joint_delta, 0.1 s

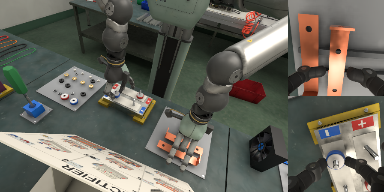R joints 102 13 -114 89 -68 12 -3, 541 -43 73, 0 1 -100, -99 17 1, 25, tips 0 -23 145, 23 79 145, 0 21 146, -23 79 145. L joints 100 36 -121 86 -65 10 140, 584 268 36, 0 -1 -100, -100 -1 0, 30, tips 0 25 129, 23 -102 129, 0 -22 131, -23 -103 129. Torso joints 727. Base. Camera 903 200 517, -66 -23 -72, -44 89 12

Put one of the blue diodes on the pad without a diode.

R495499498499503495501486t500510496i500500500m500484494r500500500 L500500500500500500500501t500500500i500500500m500500500r500500500 B500500500
